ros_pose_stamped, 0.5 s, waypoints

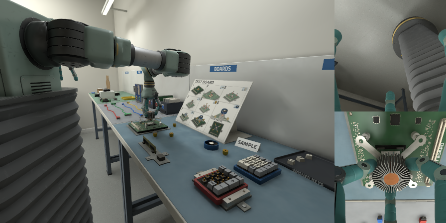R 502 -363 82, 0 0 -100, 1 100 0, 47, tips 0 -30 146, 29 16 146, -27 16 146. L 444 90 283, 0 0 -100, 0 -100 0, 142, tips 0 82 147, 71 -41 147, -71 -41 147. Base. Camera -410 -476 300, 97 2 -22, 1 -100 -1
right_pose: {position: {x: 0.5015, y: -0.3635, z: 0.0821}, orientation: {x: 0.006, y: 1.000, z: 0.001, w: 0.001}}
right_gripper: {position: 0.0471}
right_thumb: {thumb_x: 0.0000, thumb_y: -0.0305, thumb_z: 0.1458}
right_index: {index_x: 0.0288, index_y: 0.0163, index_z: 0.1461}
right_middle: {middle_x: -0.0268, middle_y: 0.0158, middle_z: 0.1461}
left_pose: {position: {x: 0.4439, y: 0.0900, z: 0.2827}, orientation: {x: -1.000, y: -0.001, z: 0.001, w: 0.001}}
left_gripper: {position: 0.1421}
left_thumb: {thumb_x: 0.0000, thumb_y: 0.0820, thumb_z: 0.1466}
left_index: {index_x: 0.0711, index_y: -0.0411, index_z: 0.1465}
left_middle: {middle_x: -0.0711, middle_y: -0.0410, middle_z: 0.1465}
base: {forward: 0.0000, left: 0.0000, turn_left: 0.000}

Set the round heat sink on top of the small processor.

right_pose: {position: {x: 0.5014, y: -0.3634, z: 0.0688}, orientation: {x: 0.006, y: 1.000, z: 0.001, w: 0.001}}
right_gripper: {position: 0.0324}
right_thumb: {thumb_x: 0.0000, thumb_y: -0.0102, thumb_z: 0.1373}
right_index: {index_x: 0.0015, index_y: 0.0007, index_z: 0.1321}
right_middle: {middle_x: 0.0004, middle_y: 0.0009, middle_z: 0.1331}
left_pose: {position: {x: 0.4440, y: 0.0900, z: 0.2826}, orientation: {x: -1.000, y: -0.001, z: 0.000, w: 0.002}}
